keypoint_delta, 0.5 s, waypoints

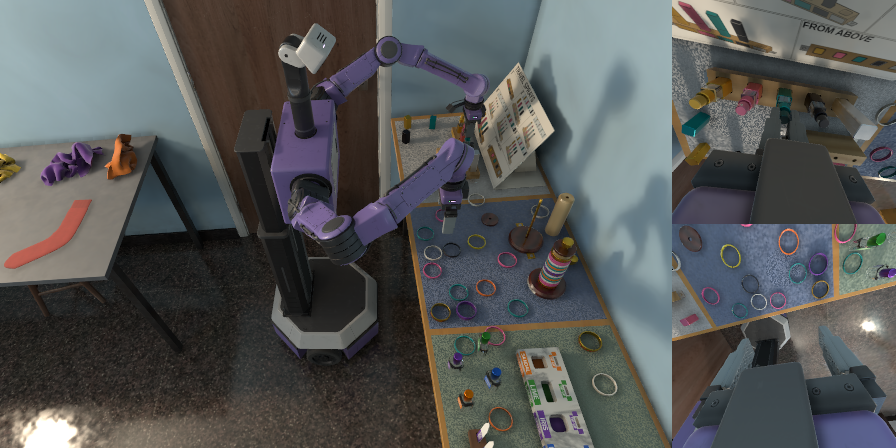R 219 949 803, 0 100 0, -5 0 -100, 94. L 417 1149 1385, 1 100 0, 1 0 -100, 14. Base. Camera 1263, -7 77 64, 100 9 0

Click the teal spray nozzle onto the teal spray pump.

R502500501499501499499501499 L501516501498500514498500486 B500500500
